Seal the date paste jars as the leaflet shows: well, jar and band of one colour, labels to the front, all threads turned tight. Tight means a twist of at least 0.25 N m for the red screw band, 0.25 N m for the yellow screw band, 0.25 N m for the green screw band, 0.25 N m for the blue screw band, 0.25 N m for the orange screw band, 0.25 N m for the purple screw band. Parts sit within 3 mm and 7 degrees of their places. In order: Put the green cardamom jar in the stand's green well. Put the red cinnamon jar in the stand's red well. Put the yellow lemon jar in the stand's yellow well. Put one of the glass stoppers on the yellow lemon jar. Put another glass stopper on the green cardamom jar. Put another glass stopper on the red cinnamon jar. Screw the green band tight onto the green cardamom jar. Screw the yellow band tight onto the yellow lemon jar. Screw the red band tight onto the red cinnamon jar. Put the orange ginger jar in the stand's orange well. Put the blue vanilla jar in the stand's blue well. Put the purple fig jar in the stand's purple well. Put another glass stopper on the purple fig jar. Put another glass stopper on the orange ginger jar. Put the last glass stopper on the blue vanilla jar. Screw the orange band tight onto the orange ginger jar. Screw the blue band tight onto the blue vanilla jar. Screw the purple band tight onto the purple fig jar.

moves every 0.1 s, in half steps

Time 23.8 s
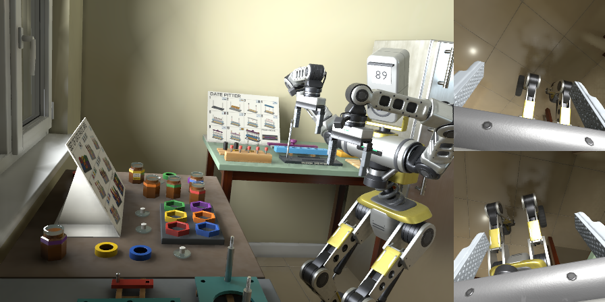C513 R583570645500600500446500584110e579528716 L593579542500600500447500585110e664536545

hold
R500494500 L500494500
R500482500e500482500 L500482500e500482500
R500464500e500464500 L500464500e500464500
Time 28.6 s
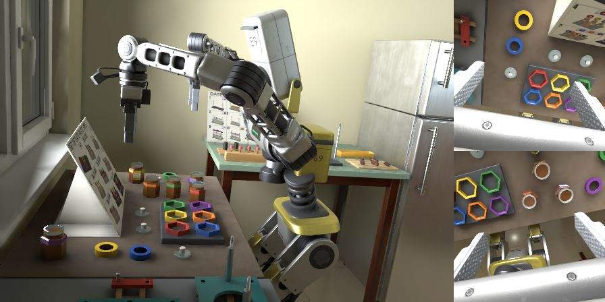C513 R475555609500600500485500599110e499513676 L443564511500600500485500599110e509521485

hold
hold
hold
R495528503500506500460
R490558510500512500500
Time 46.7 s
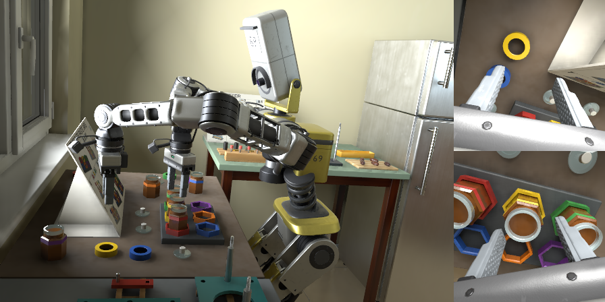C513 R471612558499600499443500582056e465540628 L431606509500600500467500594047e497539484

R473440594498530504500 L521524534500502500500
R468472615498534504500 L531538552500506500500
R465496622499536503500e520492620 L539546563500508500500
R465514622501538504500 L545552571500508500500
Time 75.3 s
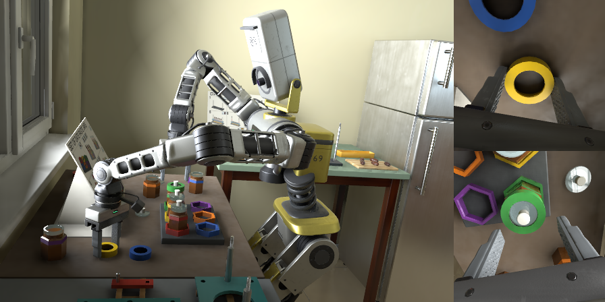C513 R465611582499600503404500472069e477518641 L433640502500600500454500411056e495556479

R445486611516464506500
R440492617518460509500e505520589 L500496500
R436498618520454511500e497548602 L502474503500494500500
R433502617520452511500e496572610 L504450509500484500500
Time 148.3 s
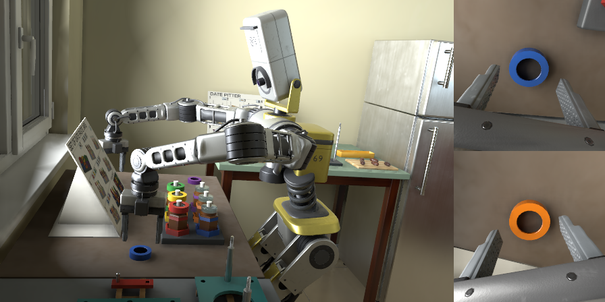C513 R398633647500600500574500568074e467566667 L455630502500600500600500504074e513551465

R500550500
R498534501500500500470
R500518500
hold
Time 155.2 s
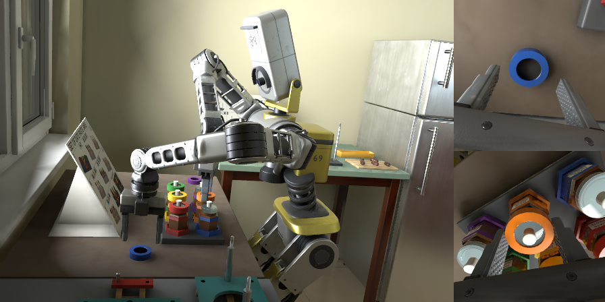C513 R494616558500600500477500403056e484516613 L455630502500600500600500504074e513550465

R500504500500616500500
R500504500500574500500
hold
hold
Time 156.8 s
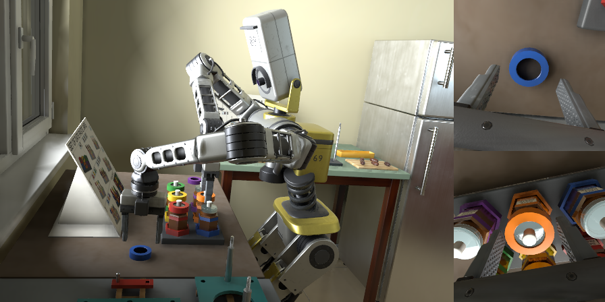C513 R494617558500600500531500405067e478522616 L455630502500600500600500504074e513550465

R500500500500380500500
R500500500500380500500
R500500500500382500500
R500500500500382500500
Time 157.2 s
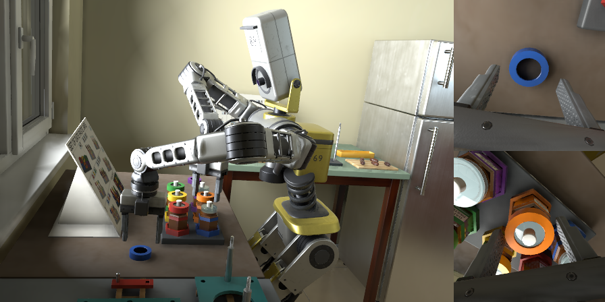C513 R494617558500600500593500463067e472529619 L455630502500600500600500504074e513550465

R499500498500382500500e484528509
R500502500500380500500
R500500500500380500500
R500500500500382500500
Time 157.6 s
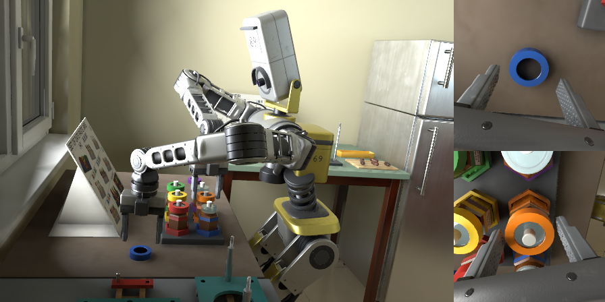C513 R494617558500600500588500547067e468536620 L455630502500600500600500504074e513551465

R500500500500382500500e489522505
R500500500500380500500
R500500500500380500500
R500502500502382499500
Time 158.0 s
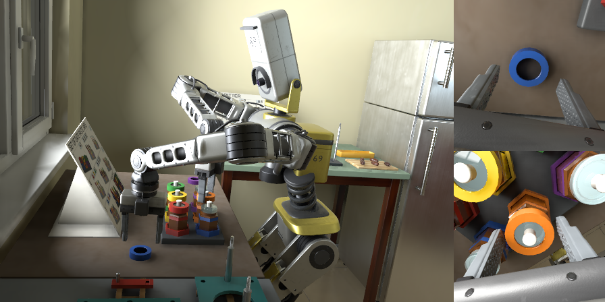C513 R494617558500600500520500598067e466541621 L455630502500600500600500504074e513551465

R500502500502382499500e494518499
R500500500500406500477
R500498500500452500500
R500500500
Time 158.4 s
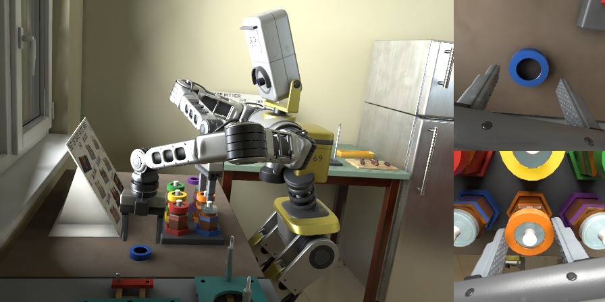C513 R494617558500600500458500591055e465544622 L455630502500600500600500504074e513551465

R500500500500500500500
R502500499500528500500
R500502500500574500500
R500502500500608500500
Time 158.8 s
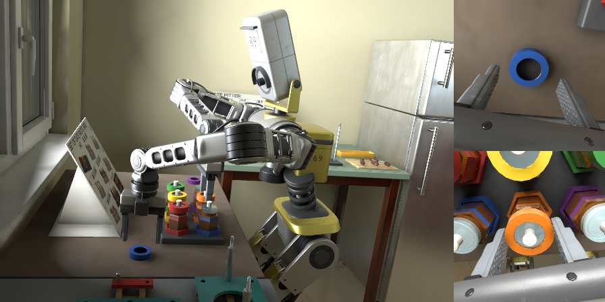C513 R494617558500600501480499598055e465543621 L455630502500600500600500504074e513551465

R500502500498620501500
R500502500500620500500e511474495
R500502500500620500500
R502502499500620500500
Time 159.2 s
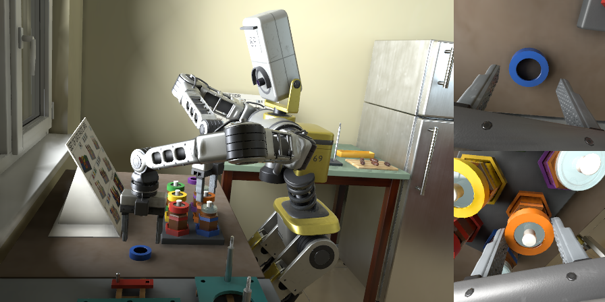C513 R494617558500600500563500578055e467538621 L455630502500600500600500504074e513551465

R500502500498620501500
R499502498500620500500e516470491
R499502498500622500500
R499502498499622503500
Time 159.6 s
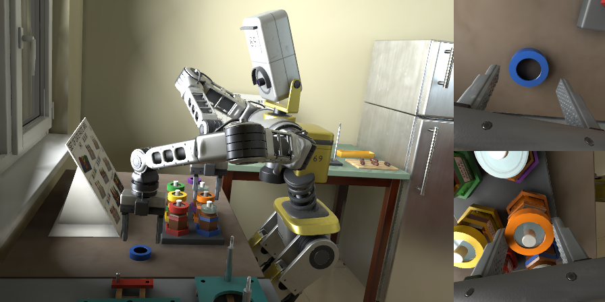C513 R494617558501600500600499501055e470533619 L455630502500600500600500504074e513551465

R499502498499620503500
R500502500500620500500
R500502500500622500500
R500502500501622502500e530462484
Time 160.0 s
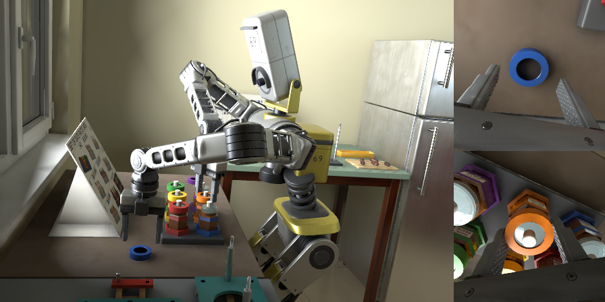C513 R494618558500600500564500423055e474526618 L455630502500600500600500504074e513551465

R500502500501620502500
R500502500500620500500
R498502501500620500500
R498502501500620500500
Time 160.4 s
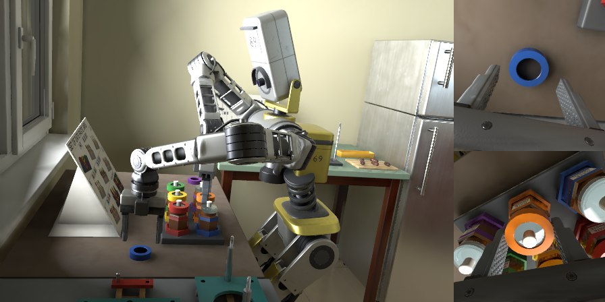C513 R494618558500600500482500402055e481519614 L455630502500600500600500504074e513551465

R500502500501620502500
R500502500500598500500
R500502500500554500500
R498502501500518500500
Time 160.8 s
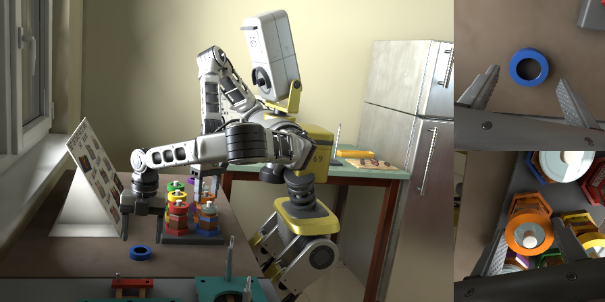C513 R494618558500600500427500431056e488514611 L455630502500600500600500504074e513551465

hold
hold
R500502500500518500500
R500502500500534500500
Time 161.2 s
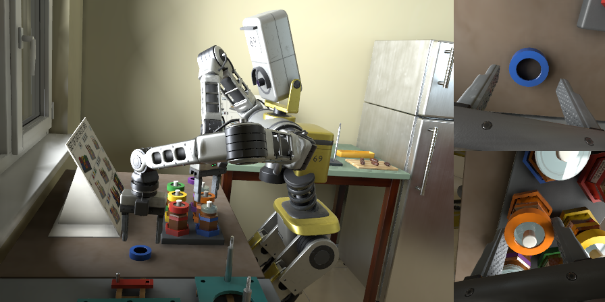C513 R494618558500600500423500436056e489513610 L455630502500600500600500504074e513551465

R502502499500530500500
hold
hold
R500500500500504500513 L500526500
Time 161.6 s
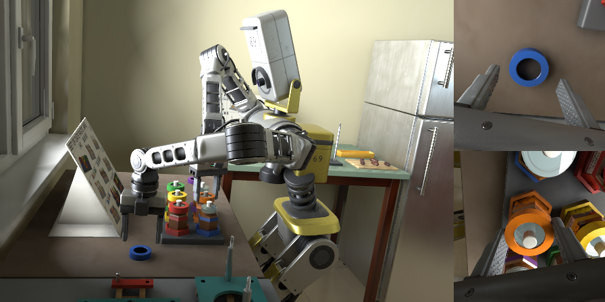C513 R494618558500600500416500445056e490512609 L455630502500600500600500504074e513551465

L500550500
L500550500
R500500500500500500500 L500534500500500500470
L499518498
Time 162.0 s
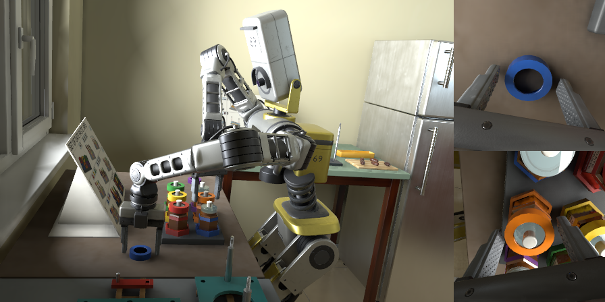C513 R494618558500600500416500447069e490512609 L456639502500600500600500504074e511555466

hold
hold
R500496500
R497476507
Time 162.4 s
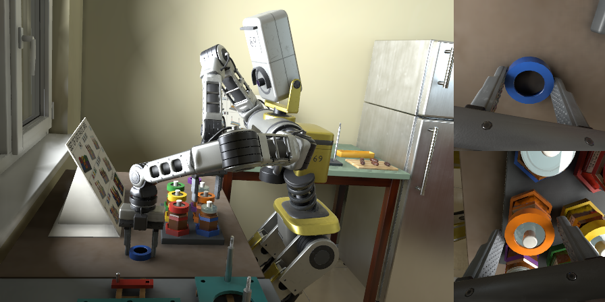C513 R494618558500600500416500446069e490512609 L455640502500600500600500504056e510555466

R493454522
R484454555
R474468589
R467482610
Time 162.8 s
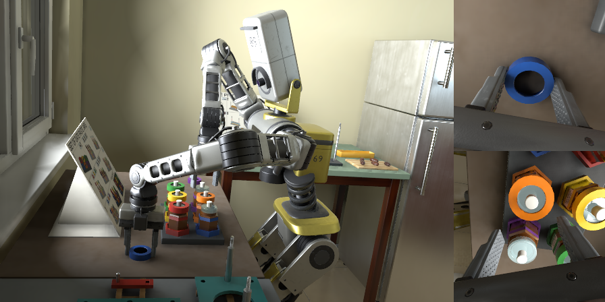C513 R491609569500600500416500446069e491507623 L455640502500600500600500504056e510555466

R466490619 L500496500
R461494619 L501476502
R454494617 L503450505
R448494614e492536637 L510426515
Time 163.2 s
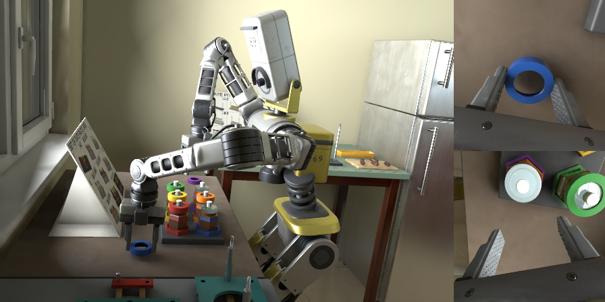C513 R483607594500600499416500446069e492506649 L456634502500600500600500504056e512553465

R439496613e483572655 L519412524
R429498608e489598653 L524402532
R424498604e501610635 L528400534e522458500
R419496600e510612612 L527406532e519458504
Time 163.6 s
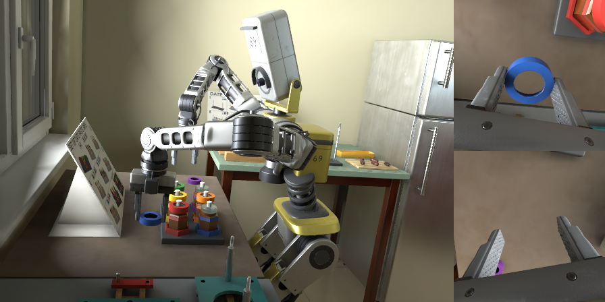C513 R469606616500600499416500446069e490524680 L461614508499600500600501504056e517545465

R416496597e513604586 L526414531502500499500e515462504
R416498590e512588560 L523430526
R422498581e511560536 L518446519
R435498567 L510472510
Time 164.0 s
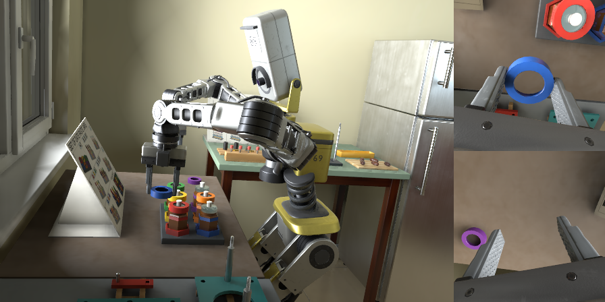C513 R452606635500600499416500446069e493543694 L465599513500600500600500504056e519538465

R450496551 L503490505
R471498528
R488500511
hold
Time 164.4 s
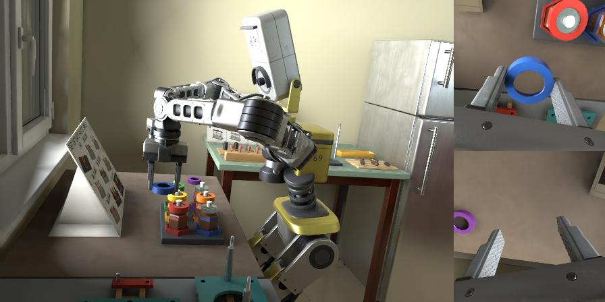C513 R446605642500600500416500446069e494545696 L466598514500600500600500504056e519538466

hold
B498500499
B490500492
B475500478
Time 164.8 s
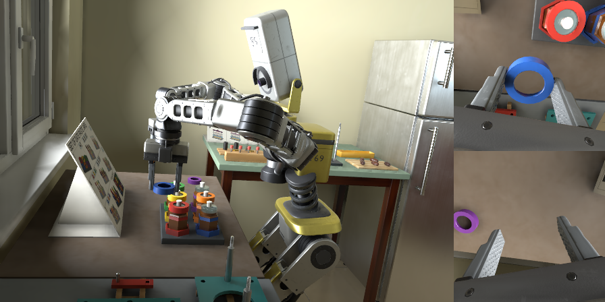C513 R449606644500600500415500448069e496545696 L467598516500600501600500503056e520538466

B461501465
B453502459
R503498501 B456502462
B468501471
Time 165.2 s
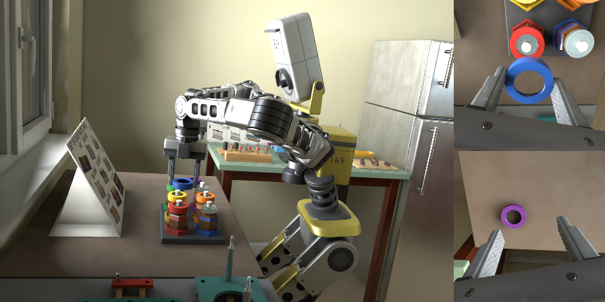C513 R475605658500600500409500458069e527545704 L479598528500600500600500491056e525538473

B485500486
R494502499
hold
hold
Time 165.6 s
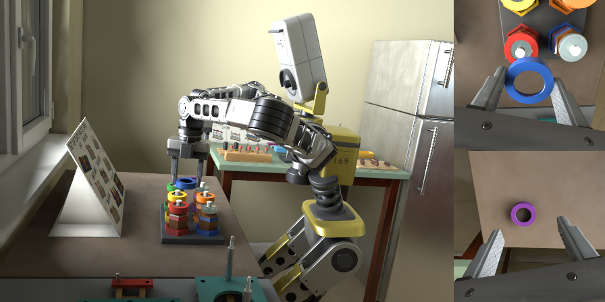C513 R478605659500600500409500459069e533545705 L480598529500600500600500490056e526538474

hold
hold
hold
L523508508500498500500
L547516519500494500500
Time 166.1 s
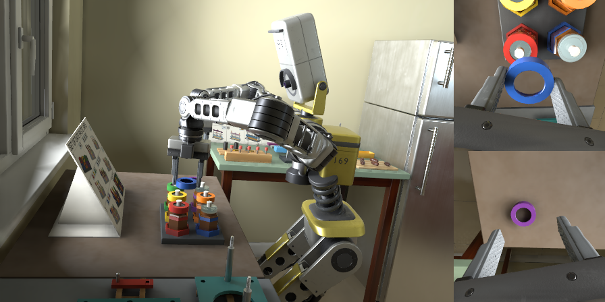C513 R478605659500600500409500459069e533545705 L481598530500600500600500491056e526538474

L565526528500490500500
L572534530500488500500
L560538524500490500500
L541538518501494497500
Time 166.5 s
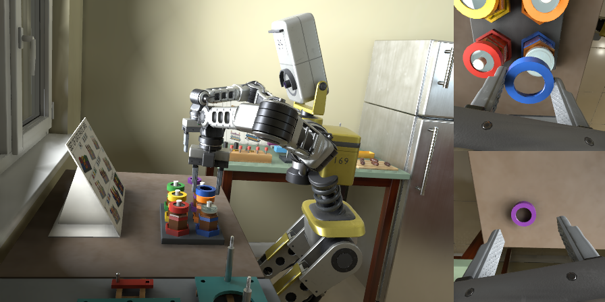C513 R478605659500600500409500459069e533545705 L495605535499600500600501498056e528539472

L520524511501496497500
L507508503
hold
hold
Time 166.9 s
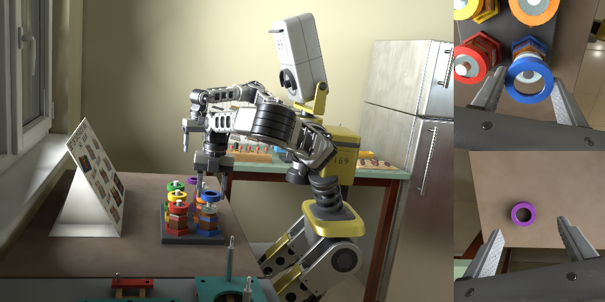C513 R478605659500600500409500459069e533545705 L498608536500600500600500500056e527540472

hold
hold
L498500501
hold
L498500501
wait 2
L500518500
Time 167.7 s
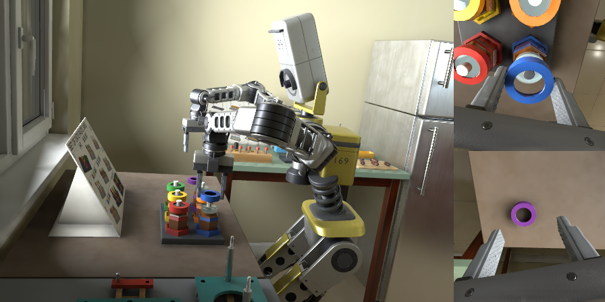C513 R478605659500600500409500459069e533545705 L497608537500600500600500500056e527540472

L500534500
L500536500e492506503
L500528500
L500516500
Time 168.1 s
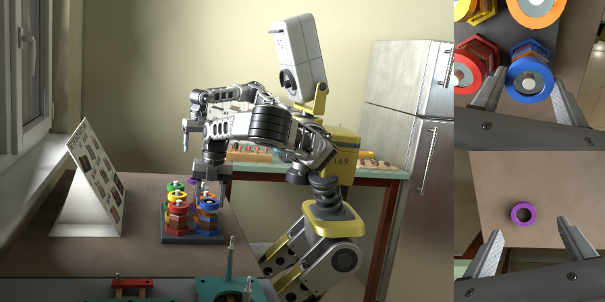C513 R478605659500600500409500459069e533545705 L497615537500600500600500500056e525541473

L500510500501508502500
L500506500501548502500
L500502500500592500500
L500502500500616500500e499506498
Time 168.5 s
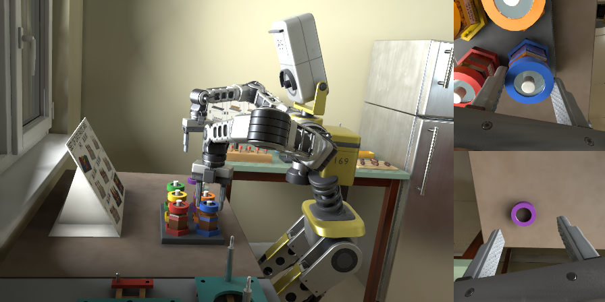C513 R478605659500600500409500459069e533545705 L497616537500600500594500467056e525543472

L500502500501620502500
L500502500501620502500
L500502500500620500500e497508499
L500502500500620500500
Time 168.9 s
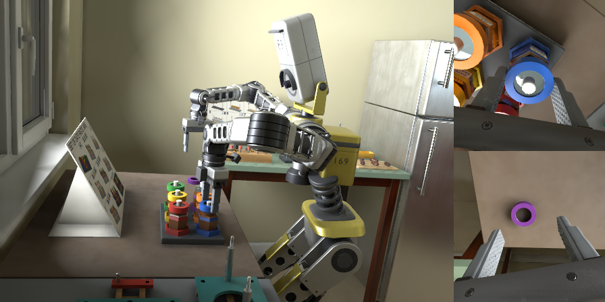C513 R478605659500600500409500459069e533545705 L497616537500600500535500406056e525544472

L500502500501620502500
L500502500501618502500e502506496
L500502500500618500500
L500504500500620500500
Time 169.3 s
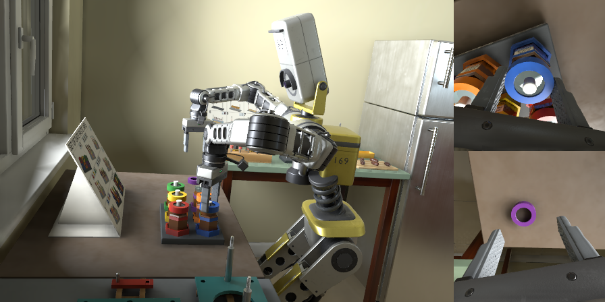C513 R478605659500600500409500459069e533545705 L497616537500600500451500413056e525546472

L499504498500620500500e501506497
L499504498500620500500
L500504500500620500500
L500504500500618500500e501506497
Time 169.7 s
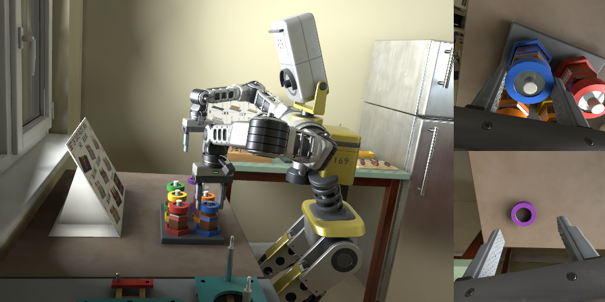C513 R478605659500600500409500459069e533545705 L497616536500600500402500482056e525548471

L500504500500618500500
L500504500500620500500
L499504498500620500500e500502500
L500504500500620500500
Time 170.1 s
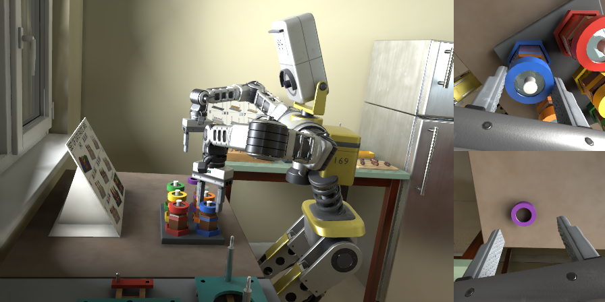C513 R478605659500600500409500459069e533545705 L497617536500600500423500564056e525548471

L500504500500620500500
L500504500500618500500
L500504500500618500500e498502501
L500504500500620500500
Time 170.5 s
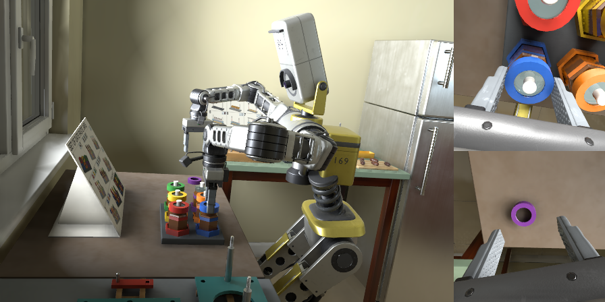C513 R478605659500600500409500459069e533545705 L497617537500600500499500600056e525550471

L500504500500620500500
L500504500500620500500
L500504500500612500500e498502501
L500504500500570500500
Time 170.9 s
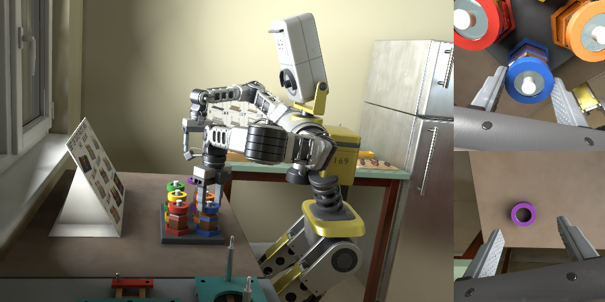C513 R478605659500600500409500459069e533545705 L497617537500600500575500566056e524551471

L500502500500526500500
hold
hold
L499502498500500500511
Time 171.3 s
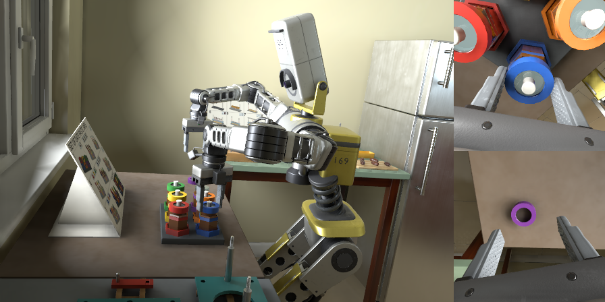C513 R478605659500600500409500459069e533545705 L497617537500600500582500557056e524550471

hold
L500502500500492500500
L500500500500452500500
L500498500500408500500
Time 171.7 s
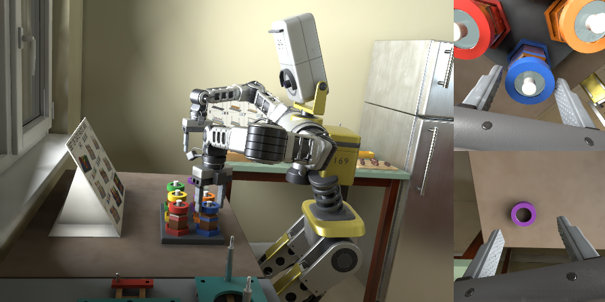C513 R478605659500600500409500459069e533545705 L497617536500600500574500568067e524551471

L500498500500386500500e501494502
L500500500500382500500
L500500500500382500500
L500500500500382500500e502492499
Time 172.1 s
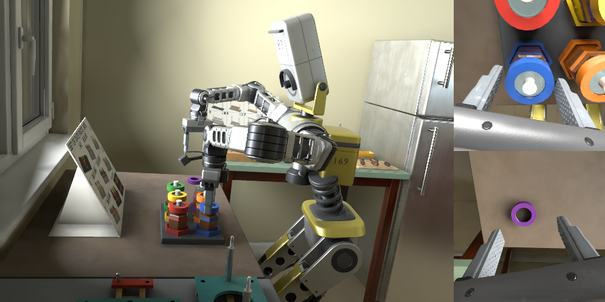C513 R478605659500600500409500459069e533545705 L497617536500600500498500600067e524550471

L500500500500380500500
L498498501500380500500
L500500500500382500500
L500500500500382500500e501492502
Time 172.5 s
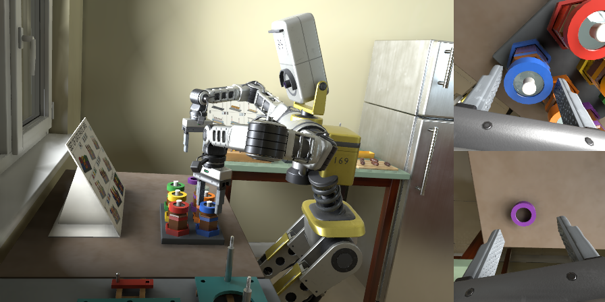C513 R478605659500600500409500459069e533545705 L497617536500600500422500563067e524549471

L500500500500382500500
L500500500500382500500
L500500500500382500500e499492503
L500500500500382500500
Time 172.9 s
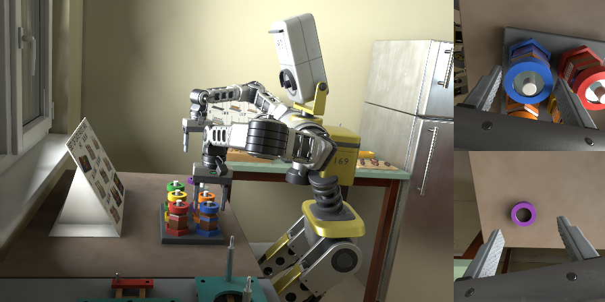C513 R478605659500600500409500459069e533545705 L497617536500600500402500482067e525548471

L500500500500382500500
L500500500500380500500e501492502
L500500500500380500500
L500500500500382500500
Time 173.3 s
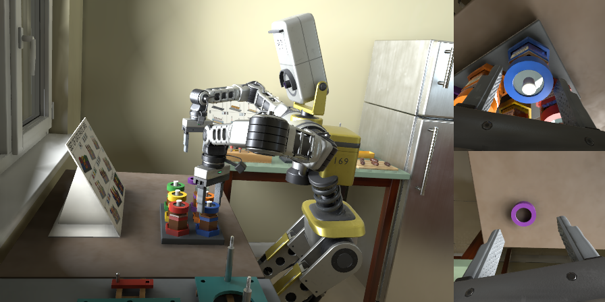C513 R478605659500600500409500459069e533545705 L497617536500600500451500413067e525546472

L500500500500382500500e499492503
L500500500500382500500
L500500500500382500500
L500500500500390500477e501492502
